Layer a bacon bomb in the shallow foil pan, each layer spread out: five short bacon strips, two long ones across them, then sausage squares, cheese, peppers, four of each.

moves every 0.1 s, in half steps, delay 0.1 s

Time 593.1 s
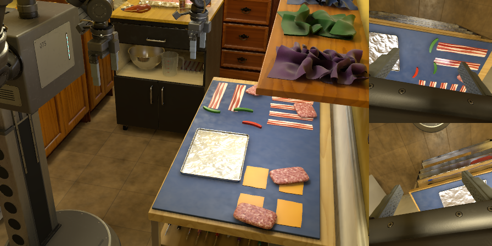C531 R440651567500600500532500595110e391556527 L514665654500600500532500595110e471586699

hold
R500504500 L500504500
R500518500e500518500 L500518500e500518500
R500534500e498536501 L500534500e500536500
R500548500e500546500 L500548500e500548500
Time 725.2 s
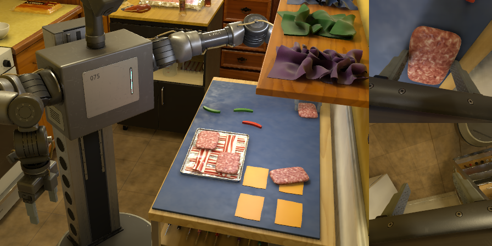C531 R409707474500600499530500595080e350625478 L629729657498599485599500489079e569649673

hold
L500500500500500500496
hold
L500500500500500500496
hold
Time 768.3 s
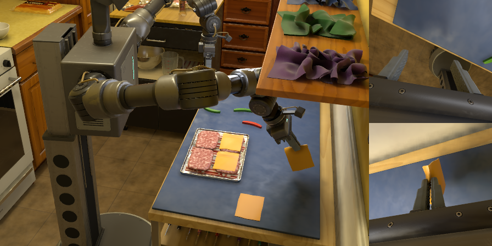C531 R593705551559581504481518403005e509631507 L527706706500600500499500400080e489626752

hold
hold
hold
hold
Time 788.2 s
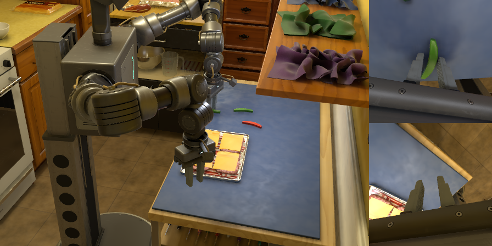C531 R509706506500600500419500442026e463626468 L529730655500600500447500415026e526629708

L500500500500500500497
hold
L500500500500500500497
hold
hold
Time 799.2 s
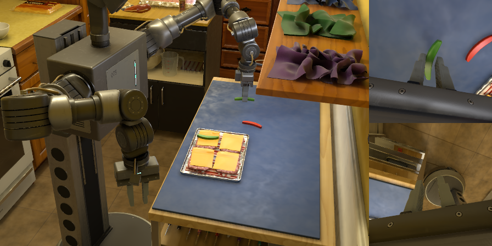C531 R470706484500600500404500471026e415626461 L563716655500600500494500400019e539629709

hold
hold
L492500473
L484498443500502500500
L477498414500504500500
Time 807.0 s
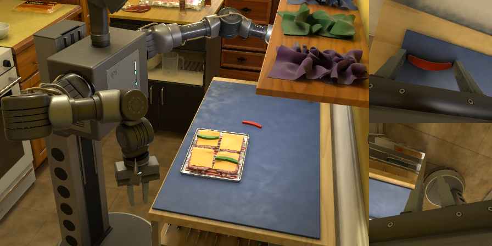C531 R471706484500600500404500471026e415626461 L640728690547588492483500401084e547653706

L500500500500500500497
hold
L500500500500500500497
hold
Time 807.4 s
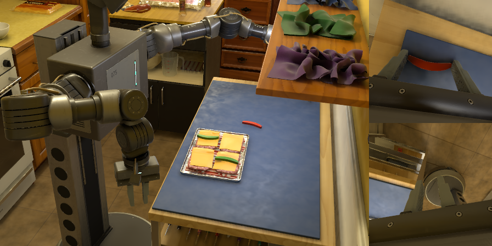C531 R471706484500600500404500471026e415626461 L640728690547588492483500401080e547653706

L500500500500500500497
hold
L500500500500500500497
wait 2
L500494500500500500497
L500472500
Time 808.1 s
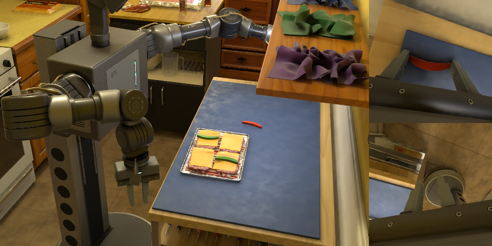C531 R471706484500600500404500471026e415626461 L640728690547588492483500401077e547653706

L499448498
L497438499
L497442499
L500466500
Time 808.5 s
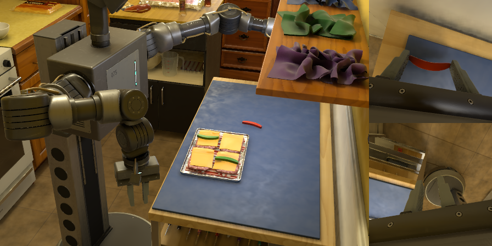C531 R470706484500600500404500471026e415626461 L639718690548588492483500401076e546648707

hold
hold
hold
L480498481
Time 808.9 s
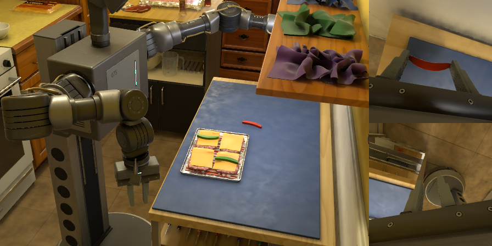C531 R471706484500600500404500471026e415626461 L640716690547588492483500401076e546646706

L457496456
L438496434
L429498423
L423498417498502501500e485484520
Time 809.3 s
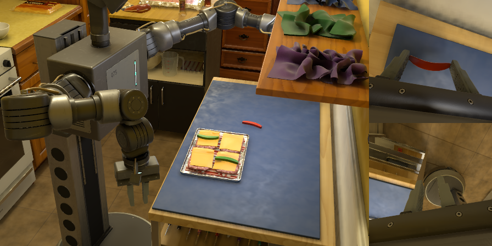C531 R470706484500600500404500471026e415626461 L630715680548588492483500401076e543645711

L422498415
L421498416
L421498416501502502500
L422498415
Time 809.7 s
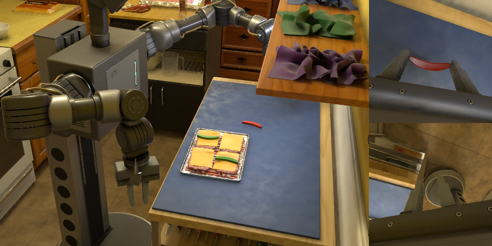C531 R471706484500600500404500471026e415626461 L614715662548587491482500402076e541642713

L422500415
L422500415e515480457
L421498416500502500500e516474448
L421498416e518474439
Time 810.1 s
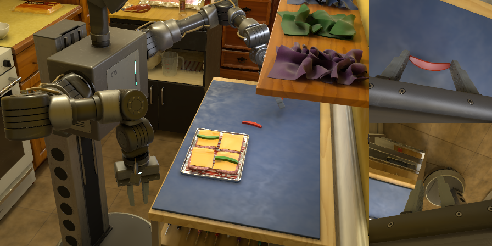C531 R471706484500600500404500471026e415626461 L598714644548588491481500402076e544639707

L421498416e518474430
L422498415499502503500e517474419
L422498415e510462409
L422498415e503452397
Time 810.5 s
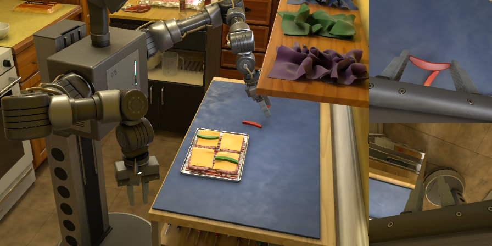C531 R471706484500600500404500471026e415626461 L581714626547588490480500402076e547634692

L421498416e496454389
L421498416500502500500e487450382
L422498418e479456380
L423498417501502502500e476468383
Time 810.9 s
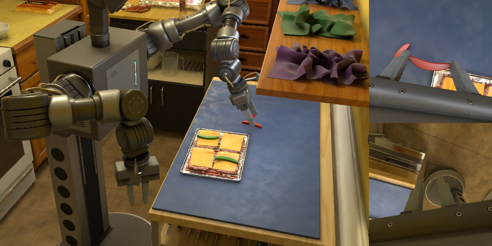C531 R471706484500600500404500471026e415626461 L565714609548587490479500402076e547624669

L422500418
L429510425e466484390
L442524437e461488399
L464538462e478508429
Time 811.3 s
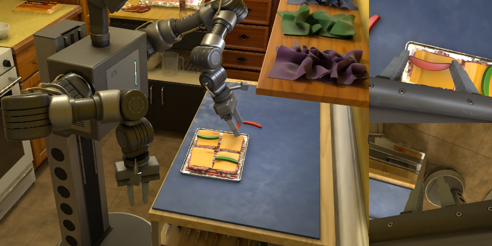C531 R471706484500600500404500471026e415626461 L550715592547588490479500402076e541618645

L484546485500502500511e499528461
L497534499
hold
hold
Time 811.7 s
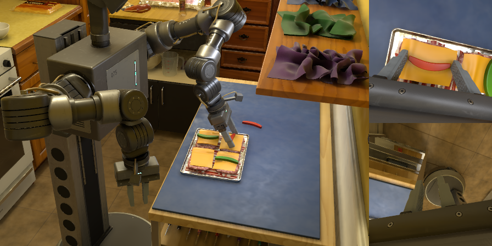C531 R471706484500600500404500471026e415626461 L547722589547588490478500402087e539622634

hold
hold
hold
hold
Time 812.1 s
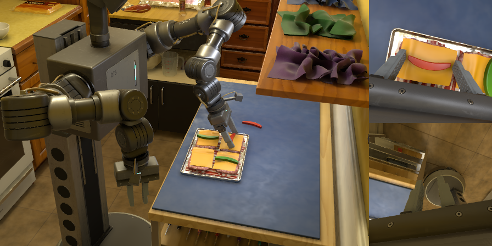C531 R470706484500600500404500471026e415626461 L546722588547588490478500402087e539622634

hold
L501476502500500500460
L503456507500500500460
L515454526502502504460
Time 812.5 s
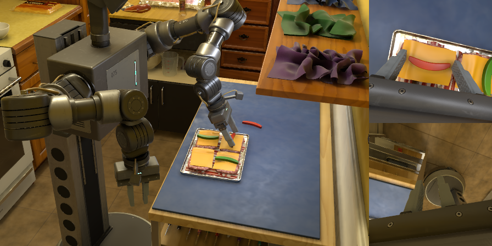C531 R471706484500600500404500471026e415626461 L547719589547588489478500402077e539620635

L526472545505506511462
L537492560509510518500
L540506565512514525500
L538512566513516527500e523516595
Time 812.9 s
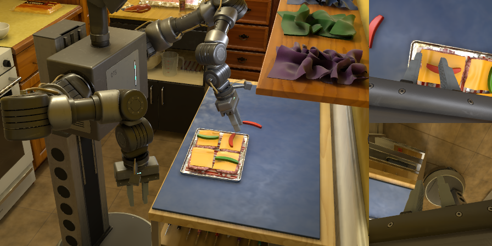C531 R470706484500600500404500471026e415626461 L552714599538592491473502404032e541617650

L537512564511516528500e516516585
L538510566511516528500e512516578
L538510566511518528500
L540512565508518527500
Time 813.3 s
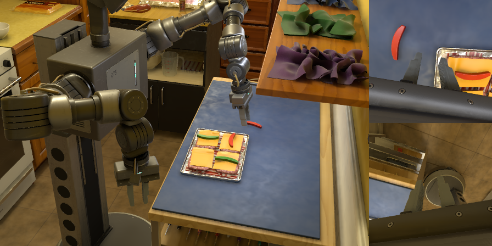C531 R470706484500600500404500471026e415626461 L560717612518598496461503408032e545620668

L539512564507516525500
L533510557505512520500
L526506545503506512500e507524530
L514504524e507520519
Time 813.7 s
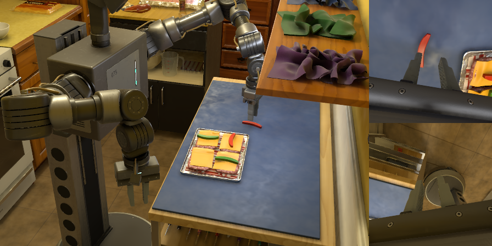C531 R471706484500600500404500471026e415626461 L568719625501600499451500413032e547625678

L504502509e503510507
hold
hold
hold
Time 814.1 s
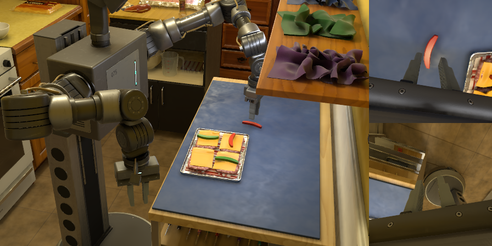C531 R471706484500600500404500471026e415626461 L569720627500600500451500413032e548627681

L501520502
L499540503500502500500
L499550503
L501544502
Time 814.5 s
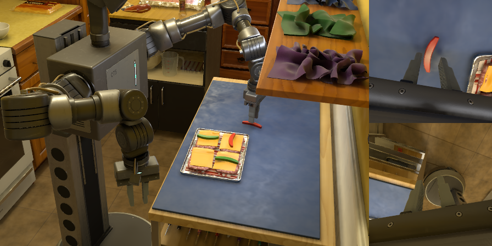C531 R470706484500600500404500471026e415626461 L569725627500600500451500413032e549630680

L499528503
L498508501499500498500
hold
L500498500500500500497
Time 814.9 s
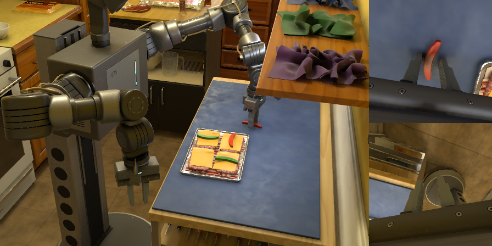C531 R471706484500600500404500471026e415626461 L569730628500600500451500413032e550634680

hold
hold
L500500500500500500497
hold
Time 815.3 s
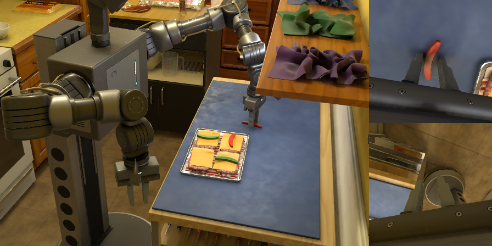C531 R471706484500600500404500471026e415626461 L569730628500600500451500413026e550634680

L500500500500500500497
hold
L500500500500500500497
hold
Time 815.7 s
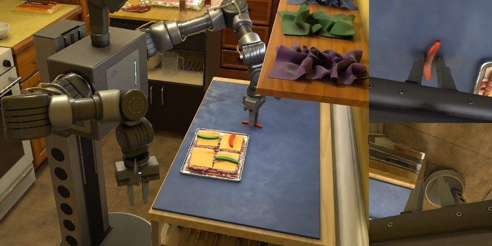C531 R471706484500600500404500471026e415626461 L569730628500600500451500413020e550634680

L498500501500500500497
hold
hold
L500496500
L500484500
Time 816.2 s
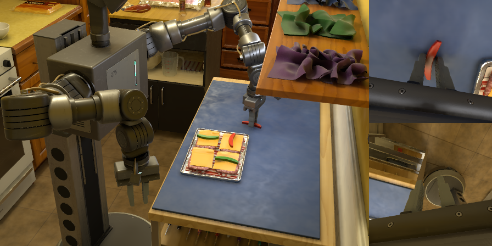C531 R471706484500600500404500471026e415626461 L569730628500600500451500413019e550634680

L500468500500500500497
L500452500
L500444500
L500450500
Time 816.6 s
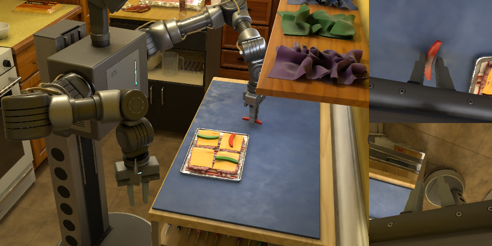C531 R471706484500600500404500471026e415626461 L569724628500600500451500413019e549630681

L498462501
L500478500
hold
hold
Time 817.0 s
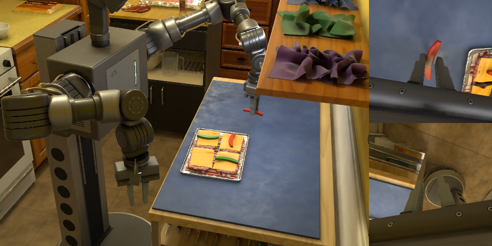C531 R470706484500600500404500471026e415626461 L569715628500600500451500413019e547626682

hold
L484500481500506500500e499492483
L465500459500514500500e499488465
L448498436500528500500
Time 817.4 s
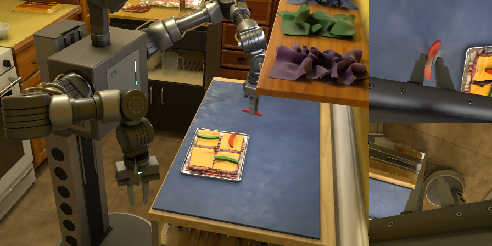C531 R471706484500600500404500471026e415626461 L567716625500600500448500414019e547625681

L437498422499542498500
L432500417500550500500
L430500418500552500500
L430498418500552500500
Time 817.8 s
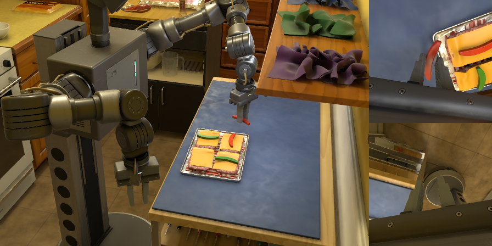C531 R470706484500600500404500471026e415626461 L554715609500600500425500434019e546623668

L430498418500552500500e482484415
L432498417500552500500
L432498417500552500500
L432500417500552500500
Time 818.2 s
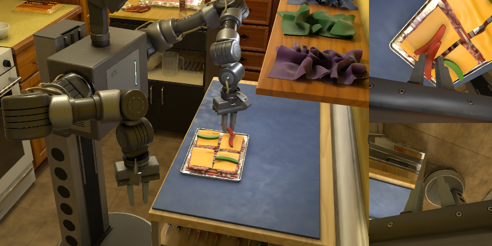C531 R471706484500600500404500471026e415626461 L539715592501600500406501467019e543620650

L432500417498552501500
L430500418499552503500
L433500419500550500500e453494414
L440512429500540500500e456502421
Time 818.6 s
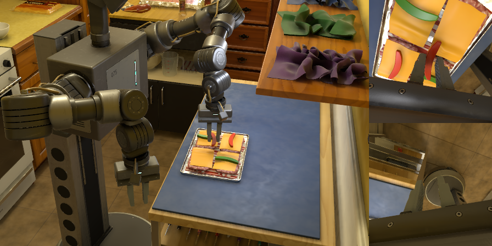C531 R471706484500600500404500471026e415626461 L525715574500600500400500504019e537619632

L450526442500528500500
L473540466500514500500
L491544486498506501511
L500530500
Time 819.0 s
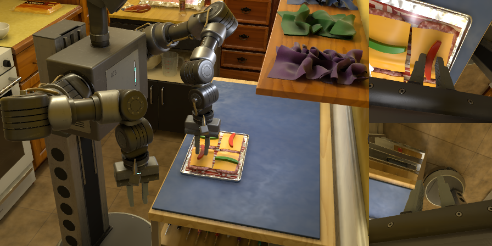C531 R470706484500600500404500471026e415626461 L517721563501600501402501522019e530622618

hold
hold
hold
hold
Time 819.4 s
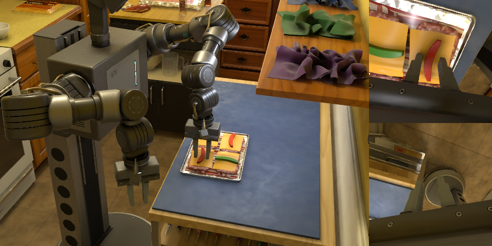C531 R470706484500600500404500471026e415626461 L517724564500600500403500522030e531625617

hold
L502474504500500500530
L503450512500498500500
L512446539500494500500
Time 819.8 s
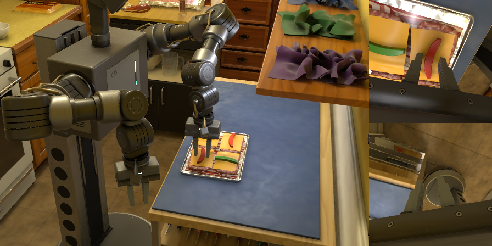C531 R471706484500600500404500471026e415626461 L517720564500600500402500522036e531623618

L522460569500488500500
L530476592500482500500
L534488601500478500500e534482592
L534492606500476500500e532486600
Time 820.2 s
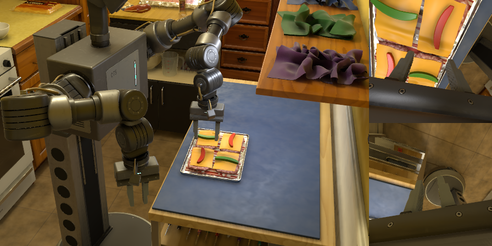C531 R471706484500600500404500471026e415626461 L522713579501600500401501512060e535617631

L534492606500474500500e528490602
L534492606503474501500e522494604
L535492607503476501500e517494607
L534494606500476500500e510498610
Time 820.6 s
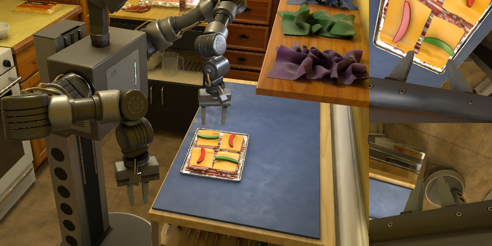C531 R470706484500600500404500471026e415626461 L529711601501600500400501494060e541614653

L533492604500476500500
L535492607502476499500
L534490606502476499500
L534492606500474500500
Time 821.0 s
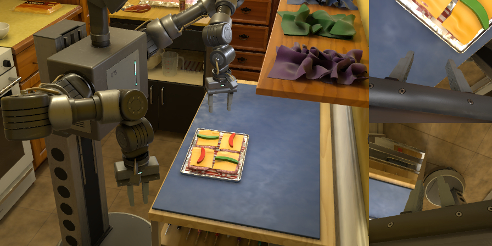C531 R471706484500600500404500471026e415626461 L536710623501600500403501477060e542615677

L534492606501474502500e478512612
L534492606501476502500e471512607
L534492606502476499500e466518602
L533492604502476499500e464526601
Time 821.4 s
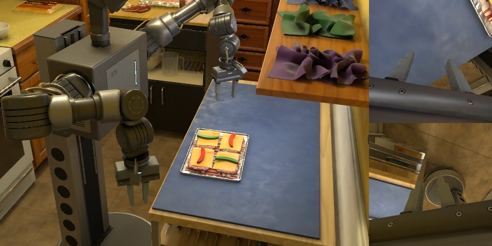C531 R471706484500600500404500471026e415626461 L543708645500600499409500459060e537618701

L532492602502478499500e461528591
L528494582500484500500e466522569
L520496561502492499500e476518547
L513496532502496499500
